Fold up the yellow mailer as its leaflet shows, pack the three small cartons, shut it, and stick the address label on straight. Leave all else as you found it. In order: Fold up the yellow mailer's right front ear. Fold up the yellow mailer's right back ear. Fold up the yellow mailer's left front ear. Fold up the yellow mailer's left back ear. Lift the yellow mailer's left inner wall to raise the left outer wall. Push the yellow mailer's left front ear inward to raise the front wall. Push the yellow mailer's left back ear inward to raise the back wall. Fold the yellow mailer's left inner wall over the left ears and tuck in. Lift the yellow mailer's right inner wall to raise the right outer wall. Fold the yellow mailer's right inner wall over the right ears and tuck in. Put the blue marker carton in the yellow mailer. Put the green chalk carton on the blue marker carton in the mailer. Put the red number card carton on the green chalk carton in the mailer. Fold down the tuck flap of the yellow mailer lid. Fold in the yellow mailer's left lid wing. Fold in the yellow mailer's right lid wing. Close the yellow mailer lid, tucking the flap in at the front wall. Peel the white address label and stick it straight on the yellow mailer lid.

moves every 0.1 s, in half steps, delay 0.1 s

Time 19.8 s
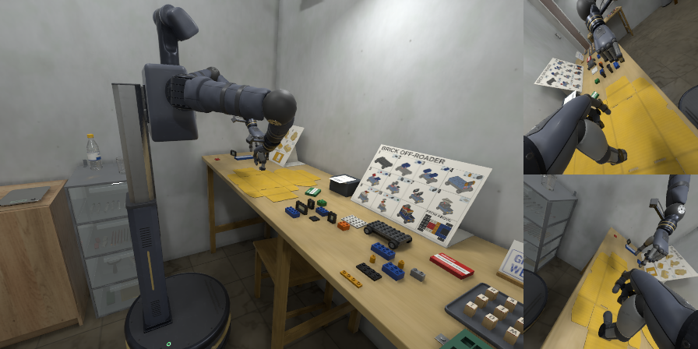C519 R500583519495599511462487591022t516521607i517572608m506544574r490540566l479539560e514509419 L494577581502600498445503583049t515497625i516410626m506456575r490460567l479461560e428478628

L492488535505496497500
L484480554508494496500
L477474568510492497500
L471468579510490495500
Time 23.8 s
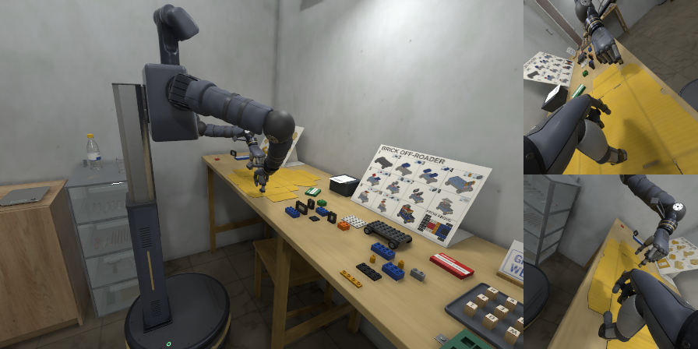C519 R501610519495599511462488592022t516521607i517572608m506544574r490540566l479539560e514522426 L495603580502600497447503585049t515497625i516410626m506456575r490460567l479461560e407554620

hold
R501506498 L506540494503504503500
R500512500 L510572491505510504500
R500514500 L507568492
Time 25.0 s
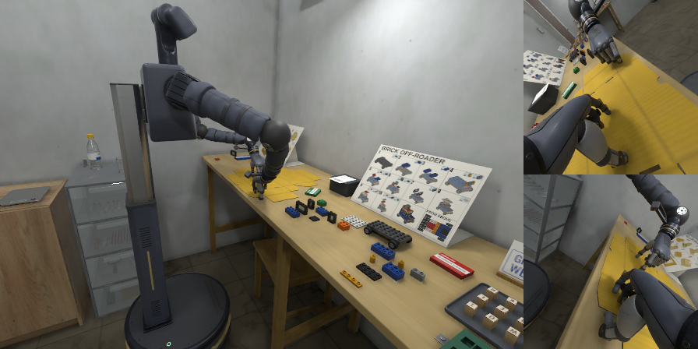C519 R499620521496599512462488592022t516521606i517572608m506544574r490540566l479539560e514530430 L497615578502600500450501587052t516501624i515411625m506456573r490460565l479461558e411558615

R499474515520500511500 Lt499491501i500504501m500500497r500500497l501499498
R499464515523500512500t501502499 Lt499492501i500503501m500500497r500500497l500500498
R497460516524500510500 L494544506t499493501i500501501m500500497r500499498l500499499
R494460523518498508500t501504498 Lt499493501m500500499
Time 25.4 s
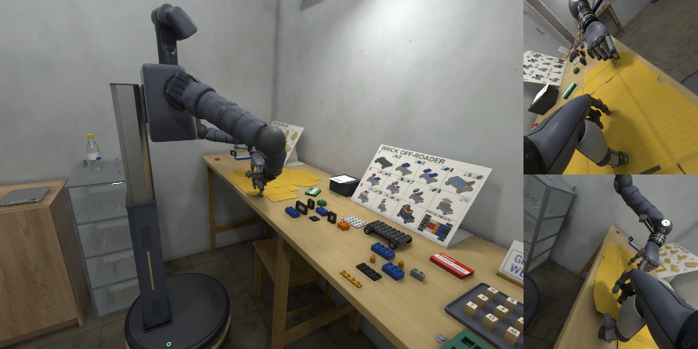C519 R499614522490597524464474589025t516518608i517572608m506544574r490540566l479539560e510534425 L497615578502600500450501587052t516501624i515412625m506456569r490460561l479460555e411558615

R490464530511498506500t501505498e499498497 L493544508501500504500t499494501i500499500m500500501r500499501l500500501
R485472539503500503500e517484518 Lt499492501i500501500
R479482550494500500500t500505499 Lt499491501
R471496568488498498500 Lr499500500
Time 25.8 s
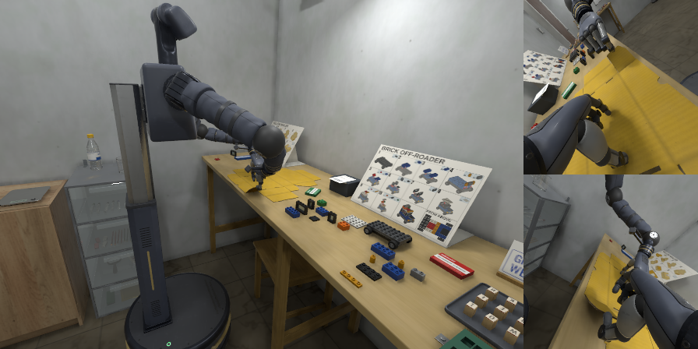C519 R497606526488595530464468588023t517520606i517572608m506544574r490540566l479539560e509533422 L497615578502600500450501587052t516502624i515413625m506456569r490459562l479460556e411558615

R462512580485498495500t500504500 Lm500500499r499500499
R466528575485498495500 Li501502501l500500499
R478536560486498497500t500493505
R482516547490498499500t500496503e514480583 Li500502501
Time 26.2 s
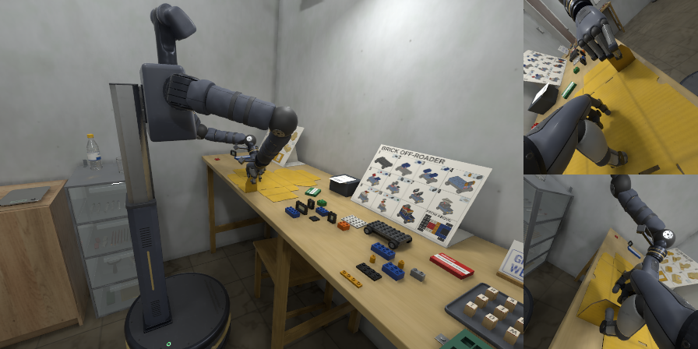C519 R490607539492598519462479590018t517525605i517572608m506544574r490540566l479539560e520521443 L497615578502600500450501587052t516500624i515411625m506456569r490459561l478460555e411558615

R482518540489500496500t500496502e494534536 Lt499494500i499502500
R481536544489502496500e484566528 L494544504i499502500m500500501r500500501l501500501
R487546544492502497500 Lt499496500i500501500
R492552537 Lm500500502r500500502l501500502
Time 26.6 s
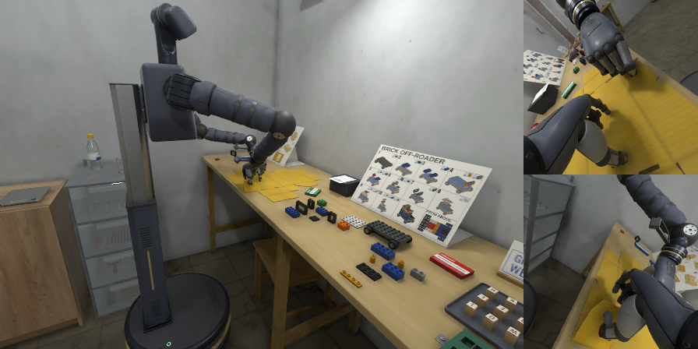C519 R485612547495599512462487592022t516521607i517572608m506544574r490540566l479539560e521525456 L497615578502600500450501587052t516500624i515411625m506456569r490459561l479460556e411558615

R505518510 L494544506t499496501m500500502
R521462475 Lm500500502r500500502
R532430454 Li499500501l500500501
R535426446 Lm500500501
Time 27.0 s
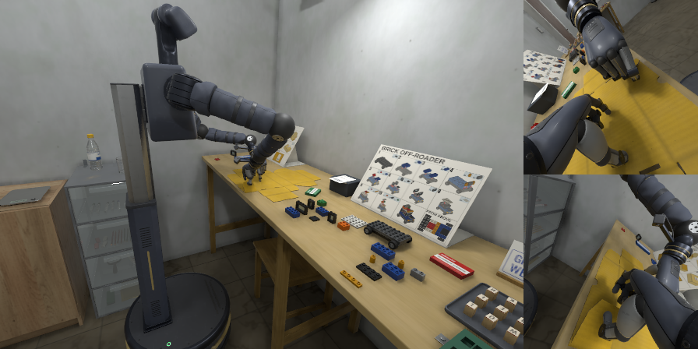C519 R486610546496599511462488592022t517521607i517572608m506544574r490540566l479539560e520527457 L497615578502600500450501587052t516500624i516411625m506456571r490459564l479460557e411558615

R542436463t500500499e513424456 L494544506m500500501
R550444489499504502500e508438475 Lt499494501i500501500
R570466505499510502500 Lt499492501i500502500m500500499r500500499l500500499
R594492509497512501500 Li500503500m500500498r500500498l500500498
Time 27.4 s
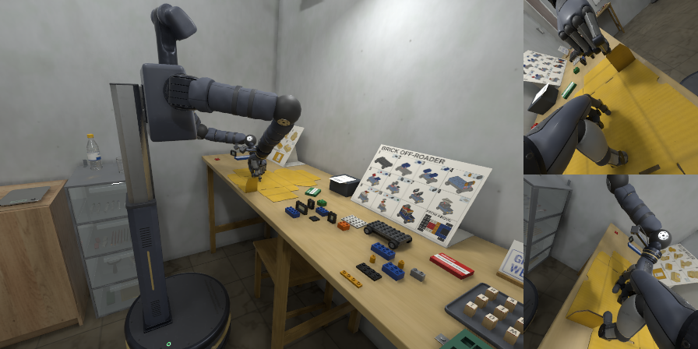C519 R494597540496599512464487593022t517521606i517572608m506544574r490540566l479539560e523512447 L497615578502600500450501587052t516500624i515411625m506456572r490459564l479460558e411558615

R611510510498512499500 Lm500500497r500500497
R611520508500512500500 Lm500500497l501500498
R609530507499512502500
R607540509499510502500e492546512
